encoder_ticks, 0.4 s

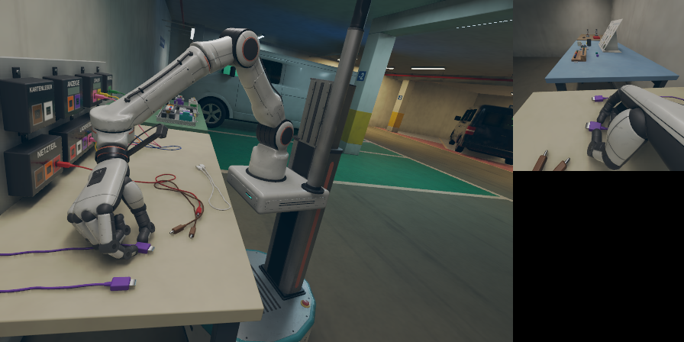R joints -18 39 91 -101 -60 130, 583 383 847, -42 32 -85, 61 80 0, 4, tips 26 48 154, 26 85 156, 9 62 95, -14 57 85, -30 57 77. Torso joints 448. Base. Camera 652 869 1210, -50 -81 -31, -86 47 18
1843,2486,3085,895,1370,3526,4,26,48,154,26,85,156,9,62,95,-14,57,85,-30,57,77,448,0,0,2048

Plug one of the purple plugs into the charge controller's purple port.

1844,2478,3083,891,1363,3538,0,27,67,146,29,67,147,9,63,90,-14,59,80,-30,59,72,448,0,0,2048
